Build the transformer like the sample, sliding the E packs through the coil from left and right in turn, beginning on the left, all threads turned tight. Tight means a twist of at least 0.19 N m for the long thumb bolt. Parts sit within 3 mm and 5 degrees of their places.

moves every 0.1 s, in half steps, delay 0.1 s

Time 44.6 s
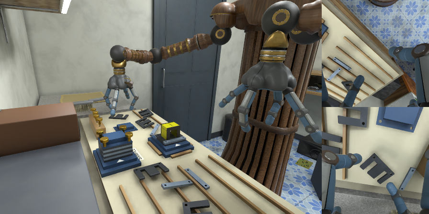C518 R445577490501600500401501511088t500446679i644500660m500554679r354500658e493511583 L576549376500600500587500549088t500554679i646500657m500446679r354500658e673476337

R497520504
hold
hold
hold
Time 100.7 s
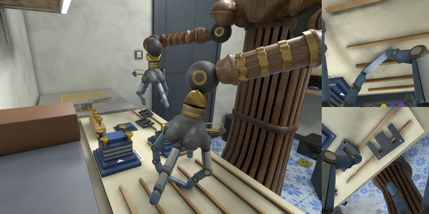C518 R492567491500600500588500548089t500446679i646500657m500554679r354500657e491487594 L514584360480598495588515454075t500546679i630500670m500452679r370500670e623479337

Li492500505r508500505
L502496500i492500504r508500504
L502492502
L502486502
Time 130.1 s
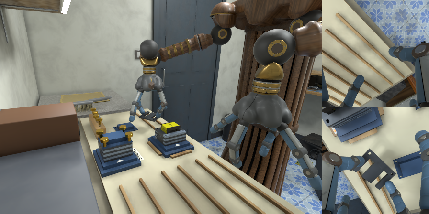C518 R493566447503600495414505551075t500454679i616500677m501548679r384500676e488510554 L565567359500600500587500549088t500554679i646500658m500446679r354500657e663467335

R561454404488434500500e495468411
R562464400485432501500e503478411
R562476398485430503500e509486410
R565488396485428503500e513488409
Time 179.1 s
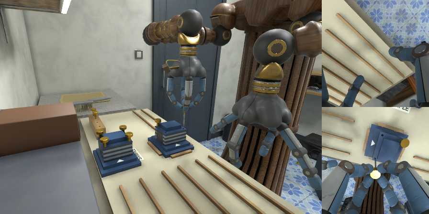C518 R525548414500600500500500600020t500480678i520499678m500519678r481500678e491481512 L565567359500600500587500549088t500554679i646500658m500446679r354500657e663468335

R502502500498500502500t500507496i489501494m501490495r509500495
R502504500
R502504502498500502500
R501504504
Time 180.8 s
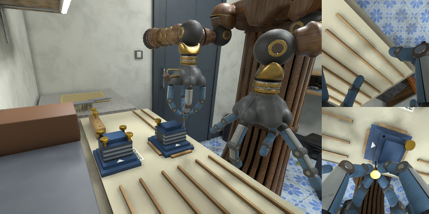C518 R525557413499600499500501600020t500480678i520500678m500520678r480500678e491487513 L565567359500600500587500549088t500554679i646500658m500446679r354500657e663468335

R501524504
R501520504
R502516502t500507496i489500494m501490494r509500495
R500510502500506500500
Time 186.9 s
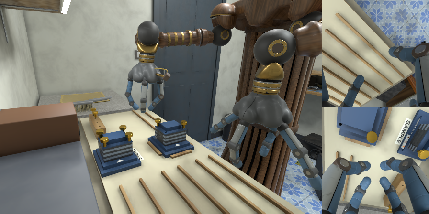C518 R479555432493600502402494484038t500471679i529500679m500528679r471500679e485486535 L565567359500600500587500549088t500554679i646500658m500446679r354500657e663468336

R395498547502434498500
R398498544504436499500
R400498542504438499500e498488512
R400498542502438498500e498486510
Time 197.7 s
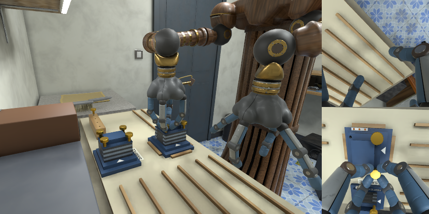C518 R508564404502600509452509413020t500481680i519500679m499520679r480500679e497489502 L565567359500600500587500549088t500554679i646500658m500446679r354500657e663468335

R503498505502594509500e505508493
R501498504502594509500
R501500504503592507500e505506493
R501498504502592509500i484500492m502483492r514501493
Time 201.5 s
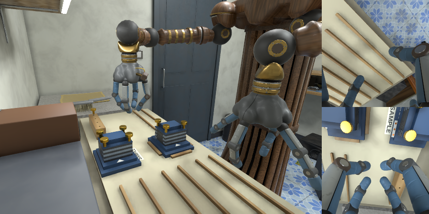C518 R465555433500600504400500495038t500471679i529500679m500529679r471500679e485482532 L565567359500600500587500549088t500554679i646500658m500446679r354500657e663468335

R415498563498430500500e493502537
R417498561498432500500e495510536
R417500561498432500500
R415498561498432502500
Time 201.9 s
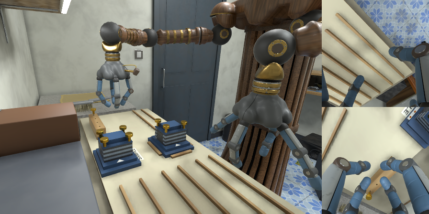C518 R448555445499600503413501451038t500471679i529500679m500529679r471500679e484483542 L565567359500600500587500549088t500554679i646500658m500446679r354500657e663468335

R415498563498432502500
R417500563498430502500e498498520
R417504561500432502500e500492512
R419508560499434504500
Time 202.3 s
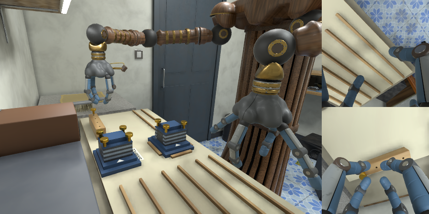C518 R429556458499600500449500414038t500471679i529500679m500529679r471500679e483482548 L565567359500600500587500549088t500554679i646500658m500446679r354500657e663468335

R436518547499448504500
R466528526500472502500
R492528509500490502500
hold
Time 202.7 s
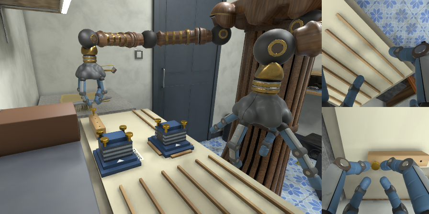C518 R419561464498600499472499404038t500471679i529500679m500529679r471500679e483485549 L565567359500600500587500549088t500554679i646500658m500446679r354500657e664468335

R504500503
hold
hold
R502516502
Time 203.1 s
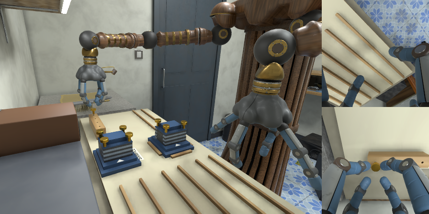C518 R419562464497600499472498404038t500471679i529500679m500529679r471500679e483485550 L565567359500600500587500549088t500554679i646500658m500446679r354500657e664468335

R502532500500500502500
R502536500
R500526502
R499514504e501504486
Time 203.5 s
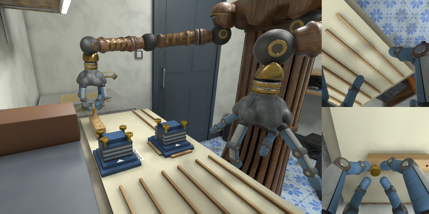C518 R419568464496600499472498404038t500471679i529500679m500529679r471500679e484489549 L565567359500600500587500549088t500554679i646500658m500446679r354500657e663468335

R501504504
hold
Rt500502500i497500500m500496500r503500500
Rt500508500i491500500m500491500r509500500
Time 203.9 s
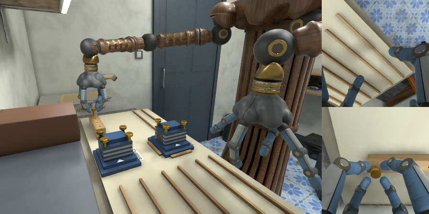C518 R419569464496600499472498404037t500472679i529500679m500529679r471500679e484489549 L565567359500600500587500549088t500554679i646500658m500446679r354500657e663468335

Rt500512500i488500500m500487500r512500500
Rt500512500i488500499m500488499r513500499
Rt500502499i496500498m500495498r504500498
Rt500504495i490500493m500489492r509500493
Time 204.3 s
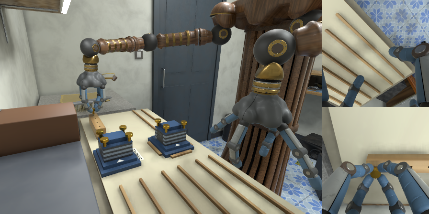C518 R419569464496600499472498404021t500480680i521500680m500521681r480500680e484489549 L565567359500600500587500549088t500554679i646500658m500446679r354500657e663468335

Rt500509492i484500489m500482488r515500489
Rt500511493i483501490r516500490
Ri484501491m500484491r515500492
Rt500510495
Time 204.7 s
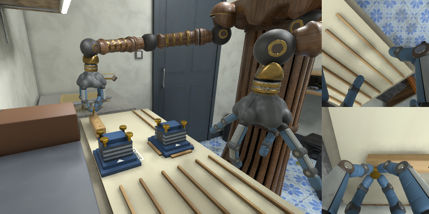C518 R419569464496600499472498404020t500480677i520500678m500519678r481500678e484489549 L565567359500600500587500549088t500554679i646500658m500446679r354500657e663468335

Rt500508496i487500493m501487493r512501494
R502498502t500506497i490500495m501490495r510501496
hold
Rr510500495
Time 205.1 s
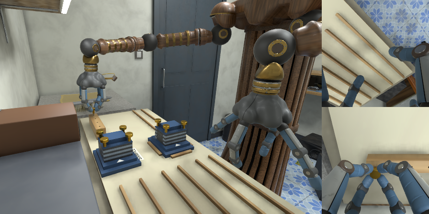C518 R419569464496600499472498404020t500480678i520499678m500519678r480500678e484489549 L565567359500600500587500549088t500554679i646500658m500446679r354500657e663468335

R502496502
R504490503
R504482503
R501474504
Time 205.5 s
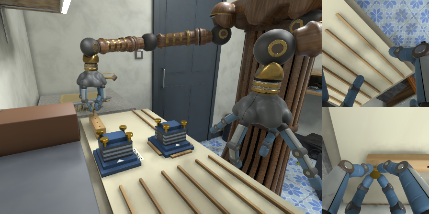C518 R419567464496600499472498404020t500480678i520499678m500519678r480500678e484488549 L565567359500600500587500549088t500554679i646500658m500446679r354500657e663468335

R503462505
R504452503t500508496i488501494m501488494r511500494
R504448503t500509496i487501493m501487493r513500493
R506452501500498500500t500510495i485501492m501485492r514500492e499474494
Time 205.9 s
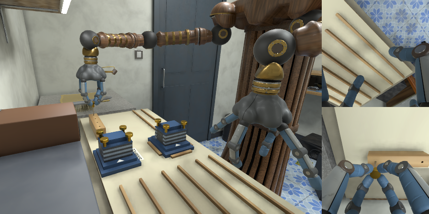C518 R420558464496600499472498404020t500480678i520500678m500519678r480500678e483484550 L565567359500600500587500549088t500554679i646500658m500446679r354500657e664468335

R515466497502486500500i484500491m500484491r515500492
R530482494502472500500
R556492482502446498500
R578492474502424498500e499494504
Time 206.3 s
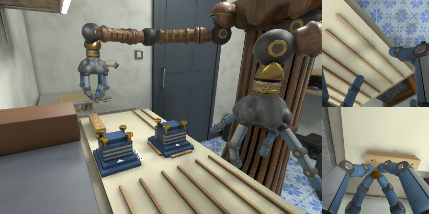C518 R427553461496600500496499400020t500480678i520499678m500519678r481500678e483481552 L565567359500600500587500549088t500554679i646500658m500446679r354500657e663468335

R590492468502412498500e500490502
R592490469504408499500
R594490467504406499500
R594492467502406498500e500500488
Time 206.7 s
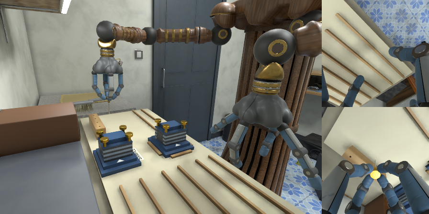C518 R447552454496600500561502421020t500480678i520499678m500519678r481500678e483480553 L565567359500600500587500549088t500554679i646500658m500446679r354500657e664468335

R594494467503408496500e501496484
R594492467503408496500e501496476
R594492467502406498500e501496476
R594492469502406498500e501498474
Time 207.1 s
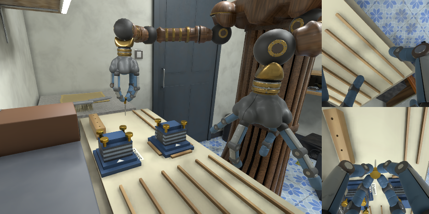C518 R467550446497600500598503480020t500480678i520499678m500519678r481500678e483478550 L565567359500600500587500549088t500554679i646500658m500446679r354500657e663468335

R594492469503408496500e502500468
R592490467503408496500e503498464
R592492467500408498500e503498462
R594494469500408498500e504500458
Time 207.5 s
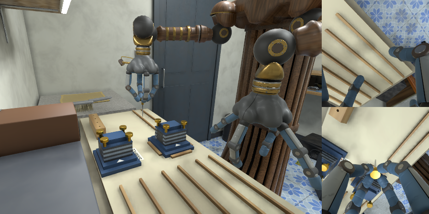C518 R488549438498600500587501550020t500480678i520499678m500519678r481500678e483477543 L565567359500600500587500549088t500554679i646500658m500446679r354500657e663468335

R594490469500408498500e506496450
R592490469500408498500e508500449
R590490468500410498500t500511494m502484491r514501492e508498447
R583492471500416498500e510498449
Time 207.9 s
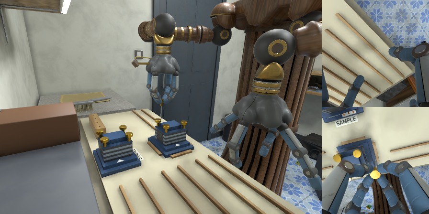C518 R508547431499600500534500594020t500480678i520499678m500519678r481500678e485475533 L565567359500600500587500549088t500554679i646500658m500446679r354500657e663468335

R561500481500440498500
R536504491500466498500
R516504499498484498500
hold
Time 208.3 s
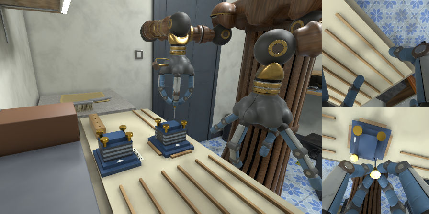C518 R517548428500600500502500600020t500480678i520499678m501519678r481500678e486476527 L565567359500600500587500549088t500554679i646500658m500446679r354500657e663468335

hold
hold
R502504500
R502508500500500502500
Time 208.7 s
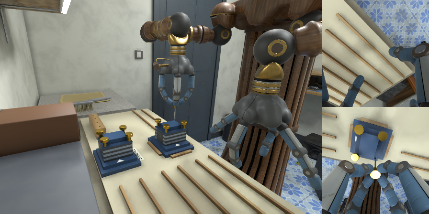C518 R517548427500600500502500600020t500480678i520499678m501519678r481500678e486477527 L565567359500600500587500549088t500554679i646500658m500446679r354500657e663468335

R502506502
R502502502
R502504502
R501506504m500484491r514499492
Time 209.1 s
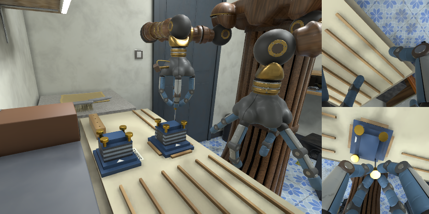C518 R518550427499600500502500600020t500480678i520499678m501519678r481500678e486477527 L565567359500600500587500549088t500554679i646500658m500446679r354500657e663468335

R501506504
R500506502
hold
hold
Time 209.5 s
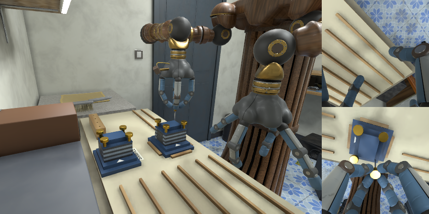C518 R517552427499600500502500600020t500480678i520499678m500519678r481500678e486478527 L565567359500600500587500549088t500554679i646500658m500446679r354500657e663468335

hold
R503506505t500508495i487501493m501488493r510500494
R503516505t500506496i490501495m501491495r507500496
R502524502i491500495
R500526502t500506497r508500497e503514494
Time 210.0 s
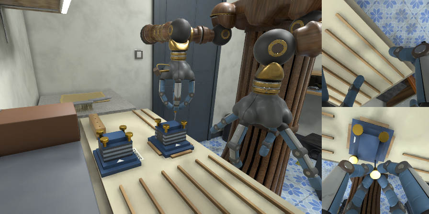C518 R518554427499600500502500600020t500480677i520500678m500520678r480500678e486481527 L565567359500600500587500549088t500554679i646500658m500446679r354500657e663468335

R502528502e501510496
R502528502
R501524504t500508496i489500494m501489494r510500495
R500516502i488500494
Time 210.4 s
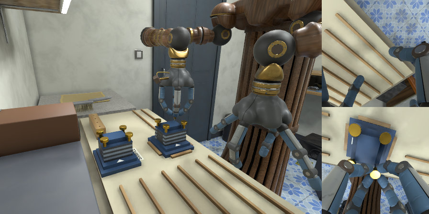C518 R518561427500600500502500600020t500480678i520499678m500520678r480500678e486483527 L565567359500600500587500549088t500554679i646500658m500446679r354500657e663468335

R501516504t500509496m501488494r511500494
R502510502498506500500
R502504502496538501500r510500495
R501500504496572501500e501514504
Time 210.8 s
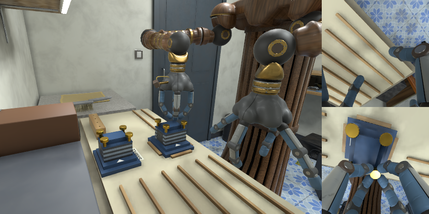C518 R517564427499600499508501600020t500480678i520499678m501520678r480500678e486486528 L565567359500600500587500549088t500554679i646500658m500446679r354500657e663468335

R501498504494588499500i486500493m500487493r511499494
R501498504492592498500t500509495i486501493e499518514
R501498506490590498500m499487493
R501498506489590496500e498520520
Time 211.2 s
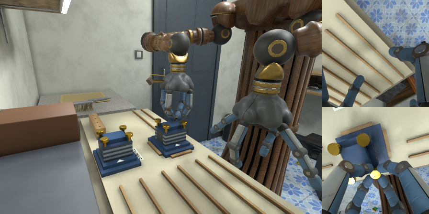C518 R517564427498600495568505573020t500480678i520499678m501519678r480500678e486490531 L565567359500600500587500549088t500554679i646500658m500446679r354500657e663468335

R501498506491590494500
R501498504493592495500
R501498504495594493500i488502494m501488494
R501498504496594491500e507528497
